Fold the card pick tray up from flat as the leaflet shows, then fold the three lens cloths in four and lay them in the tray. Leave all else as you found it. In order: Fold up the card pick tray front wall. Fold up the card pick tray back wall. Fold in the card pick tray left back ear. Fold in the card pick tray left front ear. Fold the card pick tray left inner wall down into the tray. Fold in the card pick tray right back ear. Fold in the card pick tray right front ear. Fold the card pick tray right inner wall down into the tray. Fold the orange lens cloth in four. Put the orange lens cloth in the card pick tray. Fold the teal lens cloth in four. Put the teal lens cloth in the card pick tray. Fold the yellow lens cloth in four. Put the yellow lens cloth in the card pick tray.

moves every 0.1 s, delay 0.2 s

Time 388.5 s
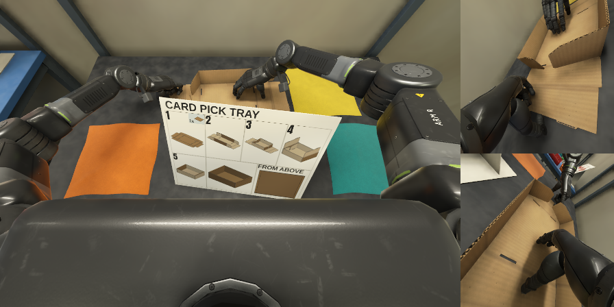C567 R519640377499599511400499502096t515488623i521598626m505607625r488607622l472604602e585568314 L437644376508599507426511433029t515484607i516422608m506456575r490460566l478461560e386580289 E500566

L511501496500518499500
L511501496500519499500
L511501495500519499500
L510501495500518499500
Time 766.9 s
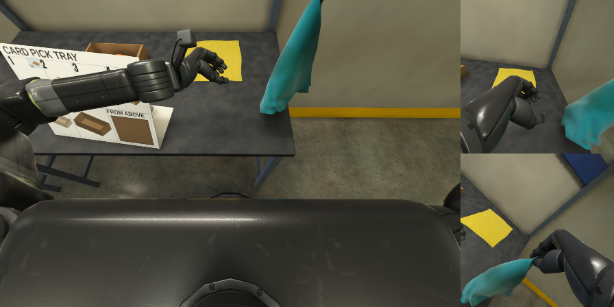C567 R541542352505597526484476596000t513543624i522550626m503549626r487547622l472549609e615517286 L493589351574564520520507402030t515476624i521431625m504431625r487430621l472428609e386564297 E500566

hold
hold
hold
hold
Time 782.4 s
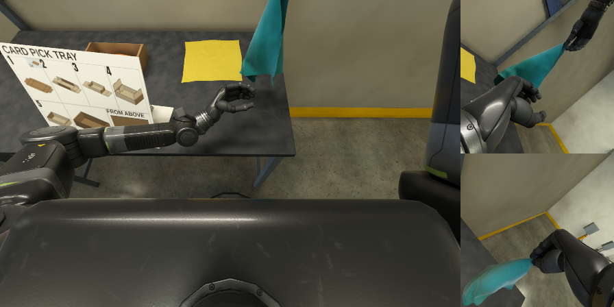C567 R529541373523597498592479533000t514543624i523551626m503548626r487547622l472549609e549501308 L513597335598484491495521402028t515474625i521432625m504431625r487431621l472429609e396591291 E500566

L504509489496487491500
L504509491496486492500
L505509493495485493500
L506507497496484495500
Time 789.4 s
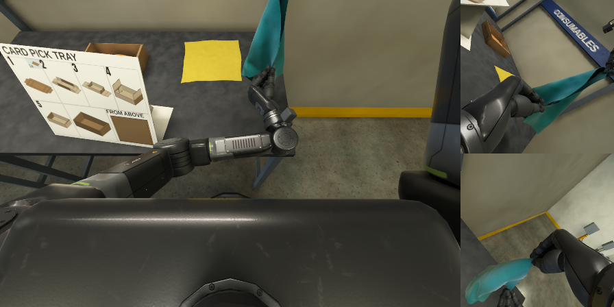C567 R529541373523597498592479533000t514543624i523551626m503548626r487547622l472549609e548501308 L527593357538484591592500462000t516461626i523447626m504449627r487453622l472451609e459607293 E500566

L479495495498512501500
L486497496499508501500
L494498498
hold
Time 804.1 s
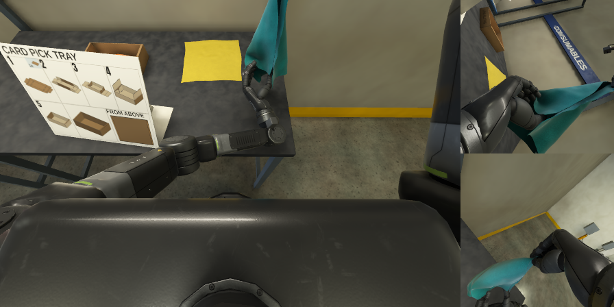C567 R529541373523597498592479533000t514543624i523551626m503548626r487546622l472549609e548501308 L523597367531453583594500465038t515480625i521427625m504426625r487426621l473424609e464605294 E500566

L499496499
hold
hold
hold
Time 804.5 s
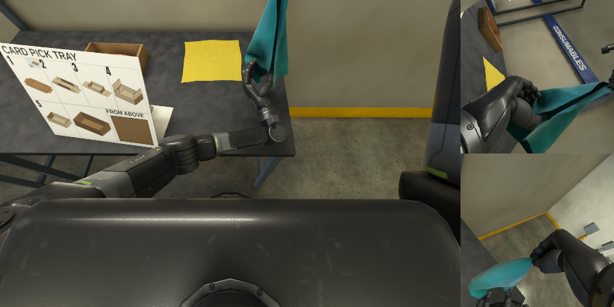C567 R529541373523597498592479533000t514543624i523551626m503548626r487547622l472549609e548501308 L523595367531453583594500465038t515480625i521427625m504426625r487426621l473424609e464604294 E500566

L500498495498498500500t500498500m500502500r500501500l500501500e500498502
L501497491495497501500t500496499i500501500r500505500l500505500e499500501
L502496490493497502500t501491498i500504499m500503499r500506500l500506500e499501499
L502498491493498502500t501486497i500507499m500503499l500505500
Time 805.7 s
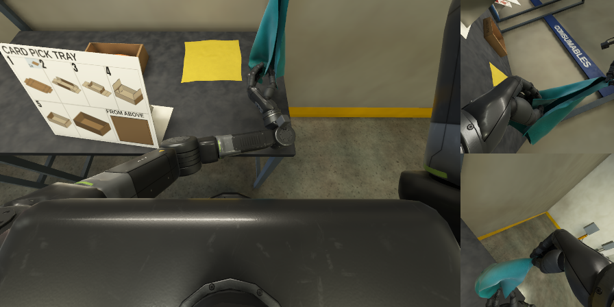C567 R529541373523597498592479533000t514543624i523551626m503548626r487547622l472549609e548501308 L527595363529462588595500469011t516461621i521437624m504434624r487435621l472433609e465605293 E500566

Lt500497500i500503500m500503500r500502500l500502500
Li500503500m500503500r500503500l500503500
Lt500497499i500503499r500503500l500503500
Lt500497499i500503499m500503500r500503500l500503500
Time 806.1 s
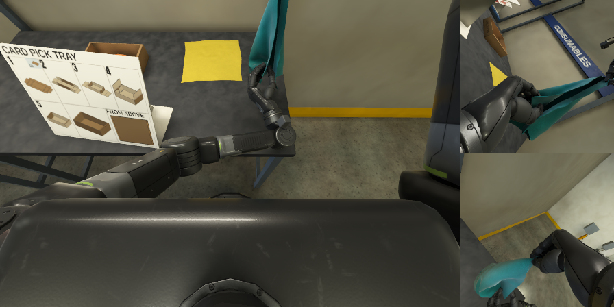C567 R529541373523597498592479533000t514543624i523551626m503548626r487547622l472549609e548501308 L527595363529462588595500469004t516458621i521441624m504438624r487439621l472437609e466605293 E500566

Lt500497499r500502500
Ll500502500
Li500502500m500501500r500501500
Lm500501500r500501500
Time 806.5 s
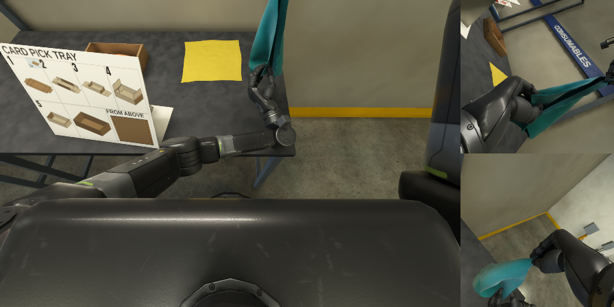C567 R529541373523597498592479533000t514543624i523551626m503548626r487547622l472549609e548501308 L527595363529462588595500469000t517456621i521442623m504441624r487442621l472440609e466605293 E500566

Li499503500
Lt500497499m500501499r500501500l500501500
Lt500496499i500503499m500501500r500501500
Li500503499m500501500
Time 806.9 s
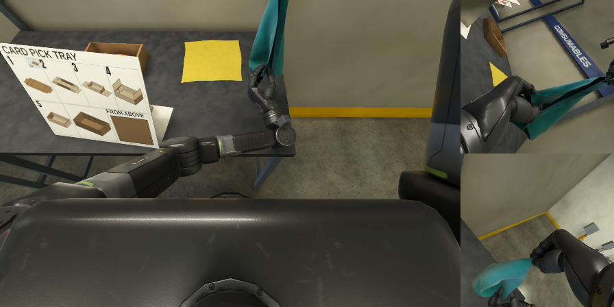C567 R529541373523597498592479533000t514543624i523551626m503548626r487546622l472549609e548501308 L527595363529462588595500469000t516456621i521443624m504442624r487443621l472441609e466605293 E500566

Lm500501500r500501500l501501500
Lt500496499i500504499r500501500
Lm500501500
Lm500501500r500501500l500501500
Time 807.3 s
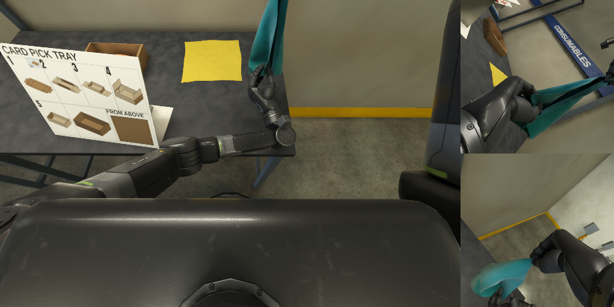C567 R529541373523597498592479533000t514543624i523551626m503548626r487547622l472549609e548501308 L527595363529462588595500469000t516455621i521443624m504443624r487444621l472442609e466605293 E500566

Lt500496499r500501500
Li499505499m500501500l500501500
Lt501495499r500501500
Lt501495498m500502500r500501500l500501500
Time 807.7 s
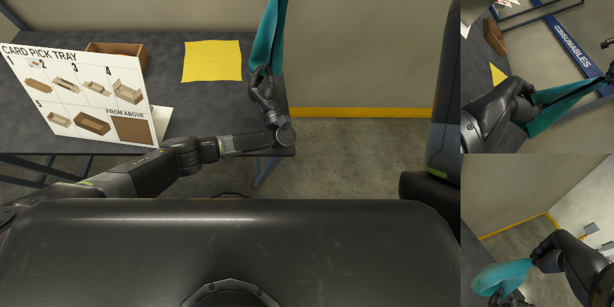C567 R529541373523597498592479533000t514543624i523551626m503548626r487547622l472549609e548501308 L527595363529462588595500469000t516455621i521443624m504444624r487445621l473443609e466605293 E500566

Lt501494498i500506498r500502500l500502500
Lm500502500
hold
Lt501493498r500501500
Li500507498m500502499
hold
Lr500501500l500501500
Lt500493497m501503499
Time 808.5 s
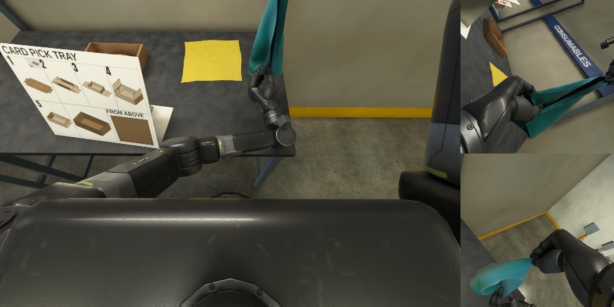C567 R529541373523597498592479533000t514543624i523551626m503548626r487546622l472549609e548501308 L527595363529462588595500469000t516455622i521443625m504445624r487448621l473446609e466605293 E500566

Lt500492497
hold
hold
Ll500501500
Li499508497
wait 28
R504498493501498501500 L497498495502508500500
R509498488501495502500 L494498491504516500500
R512497485502493503500 L492498488506520501500e455504509
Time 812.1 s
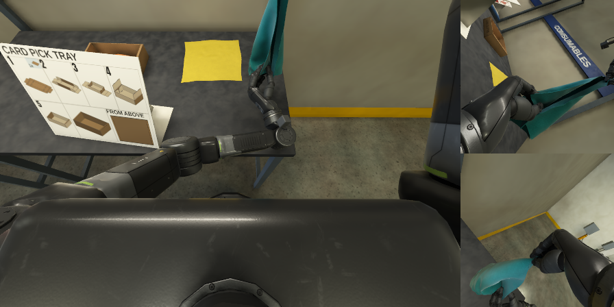C567 R529541373523597499592479533000t514543624i523551626m503548626r487546622l472549609e548501308 L527595363529462588595500469000t516455622i521444625m504446624r487449621l472448609e466605293 E500566

R511498485502493502500 L493497488506521503500e456499511
R512497486502493502500 L493496489506521505500e456495512
R512498487501493502500e526489488 L493496490506520506500e456492511
R512498487501493503500e524486484 L493496490506520507500
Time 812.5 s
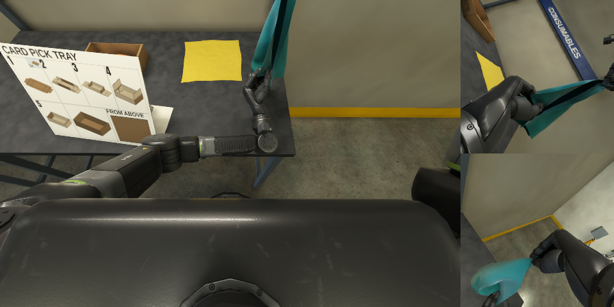C567 R534541368520598503589481541000t514543624i523551626m503548626r487546622l472549609e559497305 L525594359551458575584505445000t516455622i521444625m504446624r487449621l472448609e451606296 E500566

R512499486501493502500e522485482 L493496491505519508500
R512500486502493502500e523488483 L493495491505519509500
R512500487502493502500 L494494491505519510500
R512500488502493502500 L494494492505519511500
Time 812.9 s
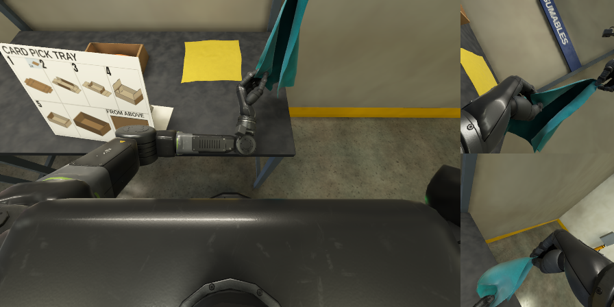C567 R538541364517598506585482549000t514543624i522551626m503548626r487546622l472549609e569492299 L524593354572459556566516427000t516455622i521444625m504446624r487449621l472448609e435602300 E500566

R513499488501493502500 L495494492504518512500
R512500488501493502500 L495494493504518512500
R513500488501493503500 L496493493504518513500
R512501489502493502500 L496493494503517513500e474467510
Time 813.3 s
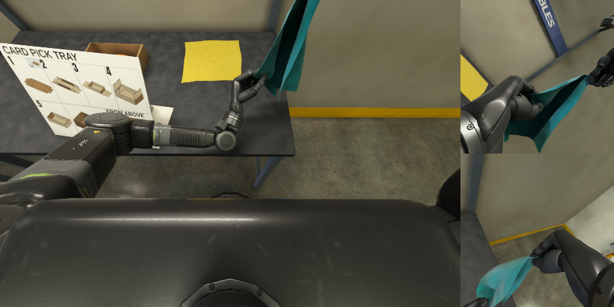C567 R543541360513599510581483556000t513543624i522551626m503548626r487546622l472549609e578490294 L523591351589469534543529414000t516455622i521444625m504446624r487449621l472448609e422594304 E500566

R512501490502493502500 L497493494503515513500e478467509
R507501493501495501500 L497495496502510509500
R503499496
hold
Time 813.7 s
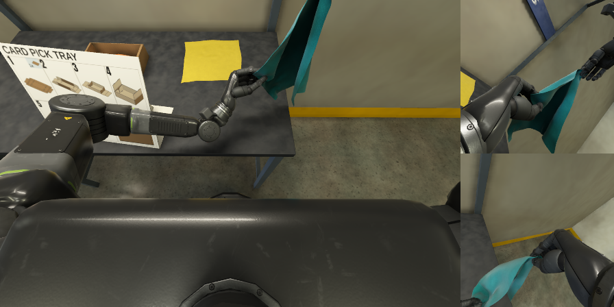C567 R548542356509599514576484563000t513543624i522551626m503548626r487546622l472549609e588491289 L522590348598484513518538409000t516455622i521444625m504446624r487449621l472448609e411582307 E500566

hold
hold
hold
L501498498
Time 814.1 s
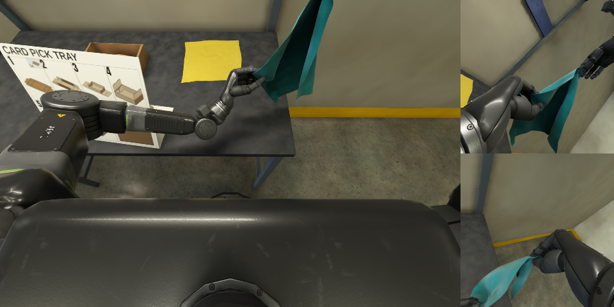C567 R548542356509599513575485564000t513543624i522551626m503548626r487546622l472549609e590491288 L522590348598485511515538409000t516455622i521444625m504446624r487449621l472448609e410580308 E500566

R498499498
hold
hold
hold
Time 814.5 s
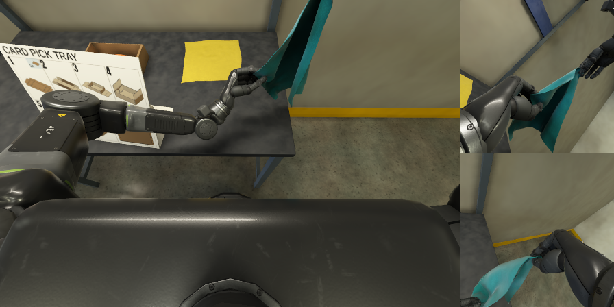C567 R548542356509599513575485564000t513543624i522551626m503548626r487546622l472549609e590491288 L522590347598485511516538409000t516455622i521444625m504446624r487449621l472448609e410580308 E500566

R500498499
hold
hold
hold
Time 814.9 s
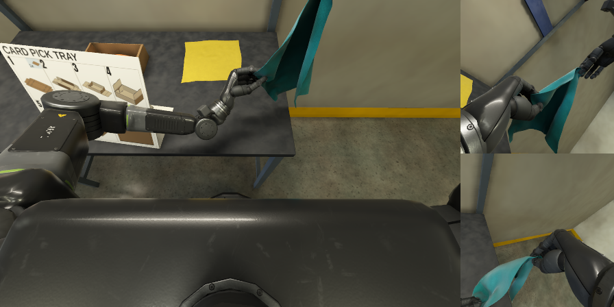C567 R548542356509599513575485564000t513543624i522551626m503548626r487546622l472549609e590491289 L522590347598485511516538409000t516455622i521444625m504446624r487449621l472448609e410580308 E500566

hold
hold
hold
hold
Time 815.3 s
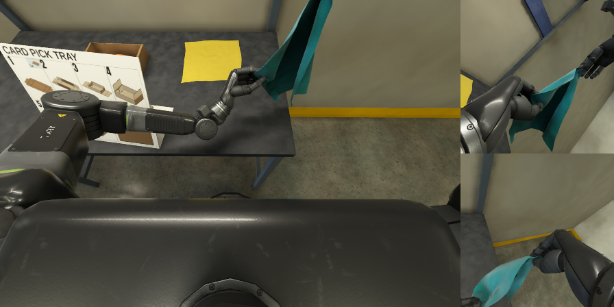C567 R548542356509599513575485564000t513543624i522551626m503548626r487546622l472549609e590491288 L522590347598485511516538409000t516455622i521444625m504446624r487449621l472448609e410580308 E500566

hold
hold
hold
hold
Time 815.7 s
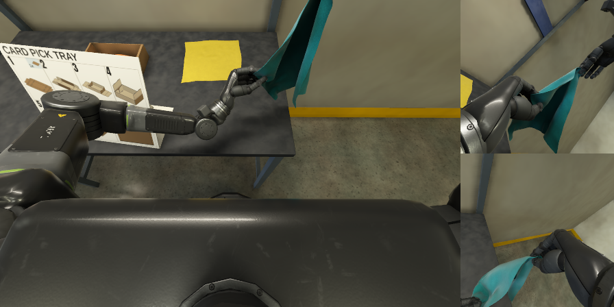C567 R548542356509599513575485564000t513543624i522551626m503548626r487546622l472549609e590491288 L522590347598485511516538409000t516455622i521444625m504446624r487449621l472448609e410580308 E500566

hold
hold
hold
hold
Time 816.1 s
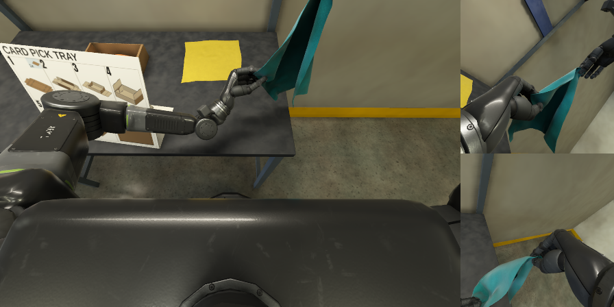C567 R548542356509599513575485564000t513543624i522551626m503548626r487546622l472549609e590491288 L522590347598485511516538409000t516455622i521444625m504446624r487449621l472448609e410580308 E500566

hold
R505500496501497501500 L499496498501505506500
R511501493502494501500 L499493496502511511500
R515501491503493502500 L498491496502513515500
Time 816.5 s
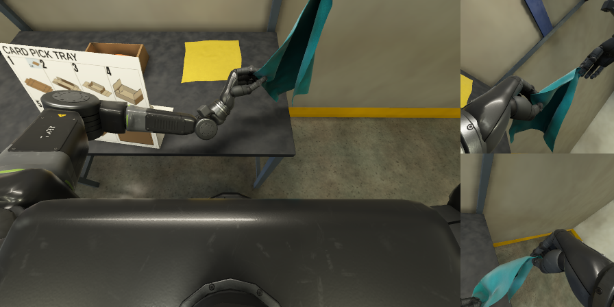C567 R548542356509599513575485564000t513543624i522551626m503548626r487546622l472549609e590491288 L522590347598486510515538409000t516455622i521444625m504446624r487449621l472448609e410580308 E500566

R515502491503493502500 L499492495502513515500
R514502492502493502500 L499491496502512516500
R512503493502493502500 L499492496502511516500e491463505
R512503494501493502500e521509485 L498491497503510516500
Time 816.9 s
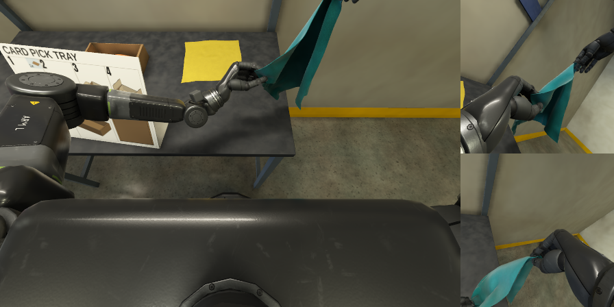C567 R553543353505598518569484570000t513543624i522550626m503548626r487546622l472549609e598494284 L522587345600504494493541409000t516455622i521444625m504446624r487449621l472448609e405570309 E500566

R512503493501493502500 L499491497503510517500
R513503493502493502500 L500490497503509517500
R513503494502493502500 L501490497503508518500
R513504495502493503500 L502490498504507518500
